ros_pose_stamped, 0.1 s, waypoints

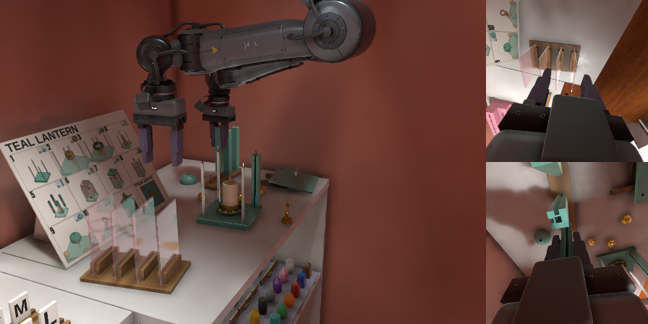R 433 -200 134, 0 0 -100, -99 -13 0, 23. L 200 290 245, 0 0 -100, -96 -28 0, 56. Base. Camera -463 950 522, 55 -78 -30, -82 -57 0
right_pose: {position: {x: 0.4330, y: -0.1998, z: 0.1342}, orientation: {x: 0.753, y: -0.658, z: 0.001, w: 0.000}}
right_gripper: {position: 0.0234}
left_pose: {position: {x: 0.2004, y: 0.2900, z: 0.2450}, orientation: {x: 0.801, y: -0.599, z: 0.001, w: 0.000}}
left_gripper: {position: 0.0560}
base: {forward: 0.0000, left: 0.0000, turn_left: 0.000}

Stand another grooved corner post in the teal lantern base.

right_pose: {position: {x: 0.4060, y: -0.1744, z: 0.2211}, orientation: {x: 0.756, y: -0.654, z: 0.000, w: 0.000}}
right_gripper: {position: 0.0114}
left_pose: {position: {x: 0.2007, y: 0.2890, z: 0.2451}, orientation: {x: 0.798, y: -0.602, z: 0.002, w: -0.002}}
base: {forward: 0.0002, left: -0.0001, turn_left: 0.000}
